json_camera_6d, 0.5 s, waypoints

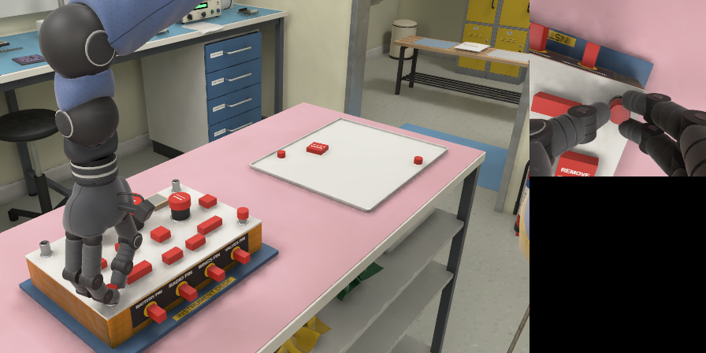R -232 161 790, -2 90 43, -42 38 -82, 8, tips 0 -18 176, 15 13 177, -15 12 177. Base. Camera 616, 0 -89 -46
{"arm": {"position": [-0.232, 0.161, 0.790], "rotation": [0.906, 0.197, -0.375, -0.423, 0.382, -0.822], "gripper": 0.008, "thumb": [0.000, -0.018, 0.176], "index": [0.015, 0.013, 0.177], "middle": [-0.015, 0.012, 0.177]}, "base": [0.000, 0.000, 0.000]}

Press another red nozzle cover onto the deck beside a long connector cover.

{"arm": {"position": [-0.231, 0.158, 0.789], "rotation": [0.906, 0.198, -0.374, -0.423, 0.382, -0.822], "gripper": 0.025, "thumb": [0.000, -0.029, 0.177], "index": [0.015, 0.024, 0.178], "middle": [-0.015, 0.024, 0.178]}, "base": [0.000, 0.000, 0.000]}
